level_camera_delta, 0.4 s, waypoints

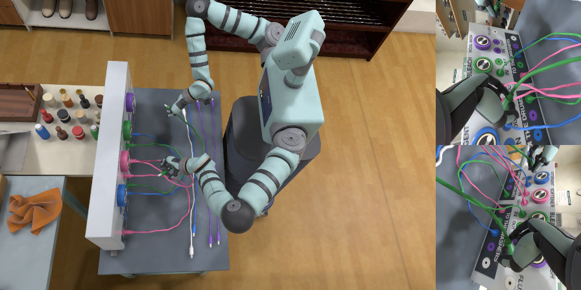R -59 1192 721, -50 79 35, -54 3 -84, 4, tips 15 27 90, 15 49 91, 5 38 53. L -60 1184 430, -48 81 -35, 64 4 -77, 5, tips 14 -26 90, 15 -50 91, 6 -38 52. Base. Camera 1382, 11 90 43, 99 -12 0

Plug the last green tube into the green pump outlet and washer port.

R459488458498473498496t501510496i502490495m500500500 L458513584504530500495t501493497i501507496m500500500 B500500500
